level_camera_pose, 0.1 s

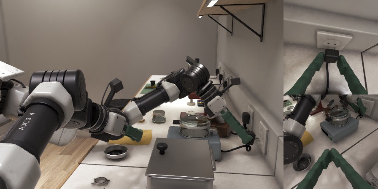R -22 287 734, 53 52 67, 78 0 -62, 0. L 330 345 857, 63 74 -21, -24 -7 -97, 34. Camera 410, 0 23 97, 100 2 0
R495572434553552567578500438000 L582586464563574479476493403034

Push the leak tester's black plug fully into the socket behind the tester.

R501576444554548569578500438000 L583586464564573479476493403000
